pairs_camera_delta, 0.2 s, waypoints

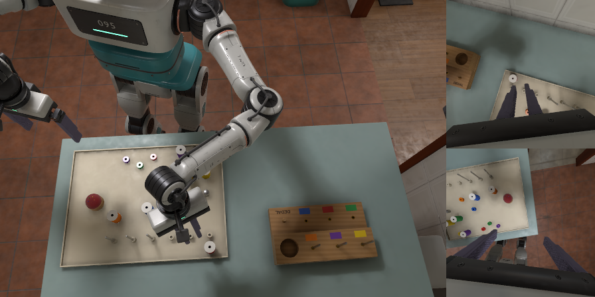R -441 -46 873, 0 38 92, -97 -23 10, 128. L -81 223 868, 13 58 80, -88 44 -18, 23. Base. Camera 1030, 0 -38 -92

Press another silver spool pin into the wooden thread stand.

L: position x=-52 y=-1 z=+5 rotation rx=+0.0 ry=-0.2 rz=+0.1
